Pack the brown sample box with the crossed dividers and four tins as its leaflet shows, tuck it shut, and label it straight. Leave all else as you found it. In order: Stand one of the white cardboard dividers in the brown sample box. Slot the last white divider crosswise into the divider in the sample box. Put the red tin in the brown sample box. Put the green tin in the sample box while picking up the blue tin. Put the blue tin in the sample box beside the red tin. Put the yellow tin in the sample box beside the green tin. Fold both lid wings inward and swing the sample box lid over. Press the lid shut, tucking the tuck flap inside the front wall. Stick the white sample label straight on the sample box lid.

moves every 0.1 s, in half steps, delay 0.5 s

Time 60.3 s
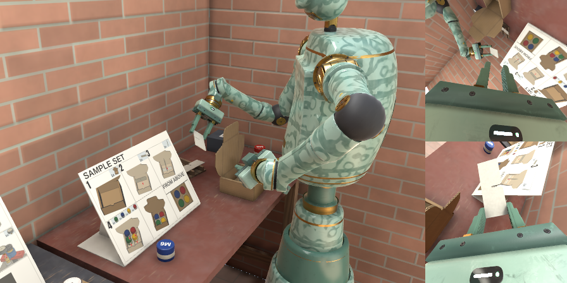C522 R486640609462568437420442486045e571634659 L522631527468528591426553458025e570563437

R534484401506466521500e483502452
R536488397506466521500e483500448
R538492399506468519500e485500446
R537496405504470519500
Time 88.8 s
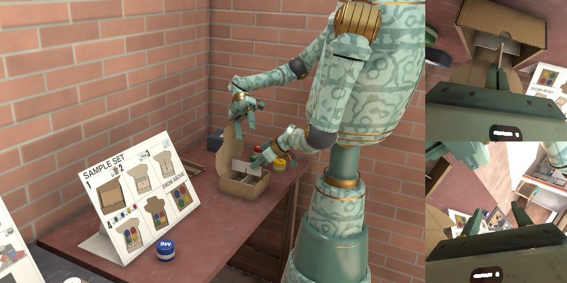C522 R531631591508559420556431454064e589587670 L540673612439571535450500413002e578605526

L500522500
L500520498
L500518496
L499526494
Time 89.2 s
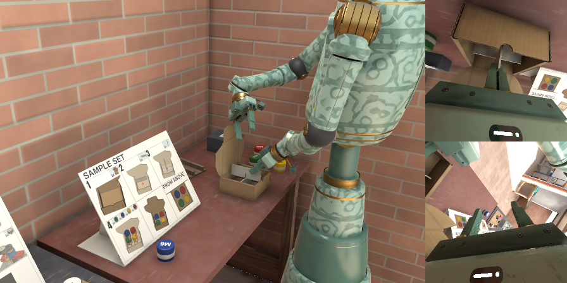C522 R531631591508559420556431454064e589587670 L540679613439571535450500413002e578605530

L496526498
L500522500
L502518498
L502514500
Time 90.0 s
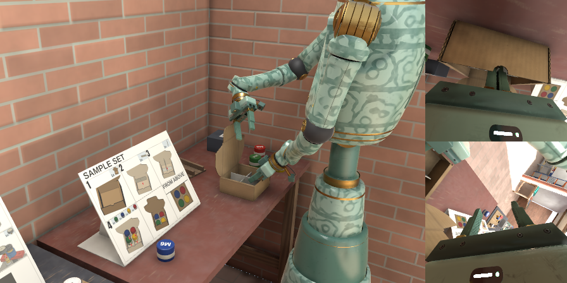C522 R531631591508559420556431454064e589587670 L539688612439571535450500413002e578604536

L500500500500500500500
hold
hold
hold
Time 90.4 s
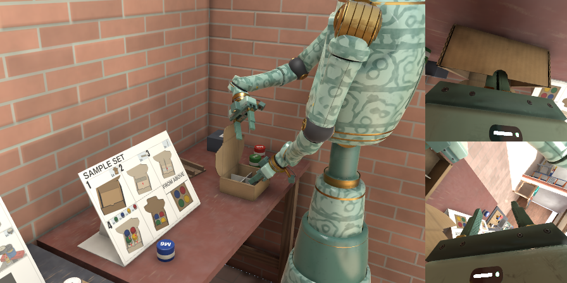C522 R531631591508559420556431454064e589587670 L539689612439571535450500413002e579604537

hold
hold
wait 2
R504500504504496502505 L500500500500500500514
R507500509508492503510 L500500500500500500512
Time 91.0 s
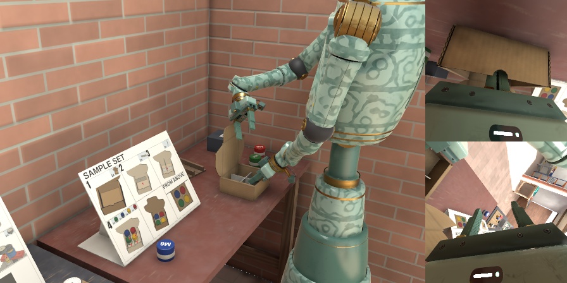C522 R531631591508559420556431454064e589587670 L539689612439571535450500413002e579604537

R512500517517486504500
R516502520523480505505
R519502524529476507500
R519502526529474507505 L502498498
R519500526531474506500 L502486498
R519500526529476507500 L500472500
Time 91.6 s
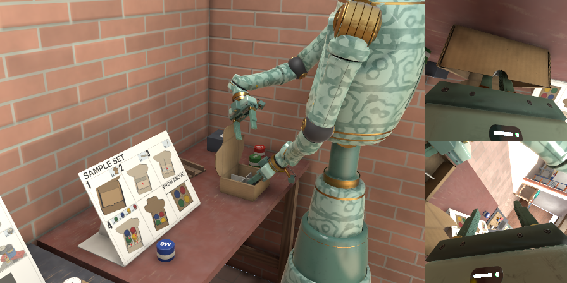C522 R531631592509562422558433454074e588587671 L539689612439571535450500413014e579604537

R517500524527478507500 L498452500
R514500520523480505500 L500438500
R509500511514488502500 L500442500500500502500
R505500505508494501500 L498454500
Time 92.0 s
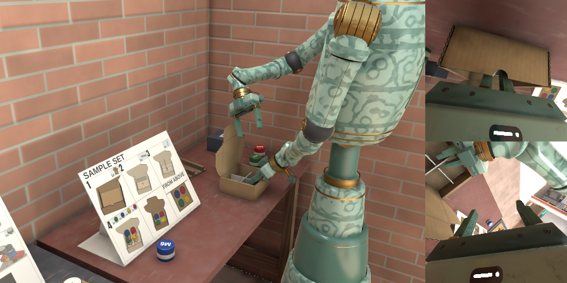C522 R536632598518577439570446452084e584582674 L539689612439571535450500413014e579604537

L500474500
hold
hold
hold
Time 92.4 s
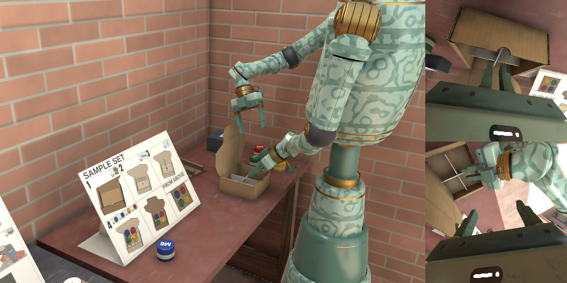C522 R539632602522588457579459455084e580577675 L539678612439571535450500413014e579605530

B501503498
B504512493
B508525485
B512537477
B516547471
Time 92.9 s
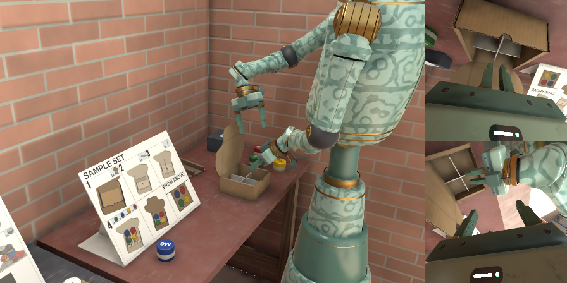C522 R539632603522589460580460455084e579576675 L539674612439571535450500413014e580606527

B519554468
R500500500 B520559465
B520559464
B520556465
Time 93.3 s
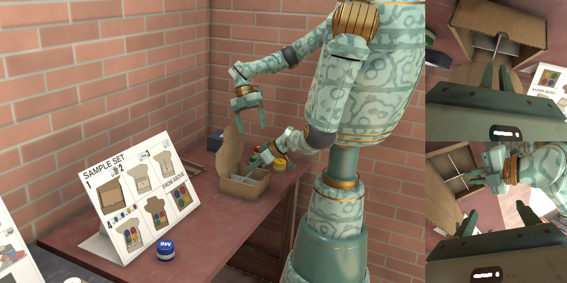C522 R538632602521589459579460454084e578576671 L538674611439571536449499414014e576606524

B518551469
B514542475
B509530482
B505517490
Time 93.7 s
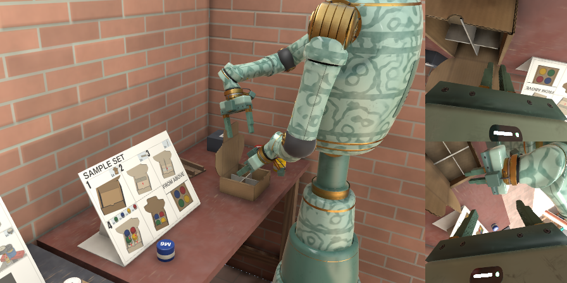C522 R525632589517589457574460446084e572576656 L526674599443571542441500420014e557606509

hold
hold
hold
hold
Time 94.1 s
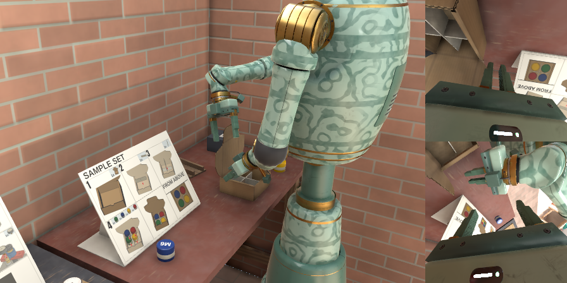C522 R512632579514589456569460440084e566576642 L514674589447571547434500425014e537606497

hold
R514504510504498501500 L497500492496504501500
R532512525511496500500 L493500486491508503540
R554522545522490501500 L486502471481512507540
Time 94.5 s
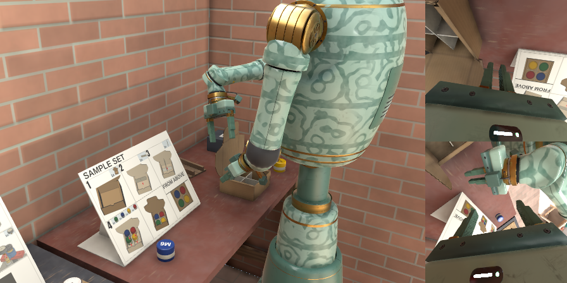C522 R510632578513589456568460439084e564576639 L512674587448571548432500427014e533606495

R567530559529486503500 L477504459475516509540
R576534573532484501500 L473504452470520511531
R579538580534484499500 L471504449468520511500
R578540589535480498500 L471504449468520511500e468492475
